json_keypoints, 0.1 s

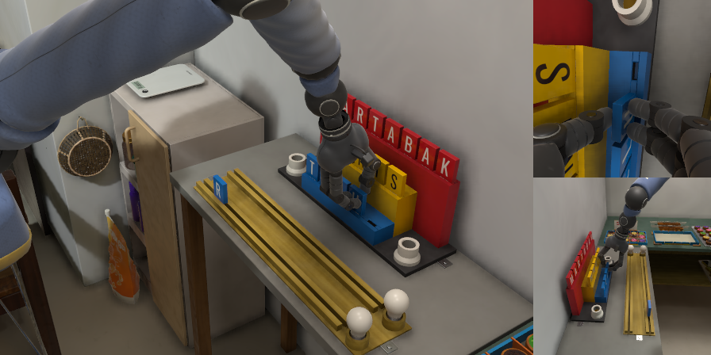R 689 -552 91, 35 -9 -93, -90 24 -36, 13, tips 0 -20 178, 15 16 177, -15 16 177. Camera -241 -1166 841, 61 57 -54, 68 -73 0
{"arm": {"points": [646.8, -541.3, 202.7, 703.8, -555.9, 96.8, 673.7, -547.7, 84.8], "thumb": [0.0, -19.5, 177.8], "index": [15.2, 16.2, 176.9], "middle": [-15.2, 16.4, 177.0]}}

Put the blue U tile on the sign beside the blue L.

{"arm": {"points": [646.5, -540.9, 211.7, 706.4, -556.3, 107.0, 670.8, -546.6, 92.6], "thumb": [0.0, -22.8, 177.1], "index": [15.2, 19.3, 176.9], "middle": [-15.2, 19.5, 177.0]}}
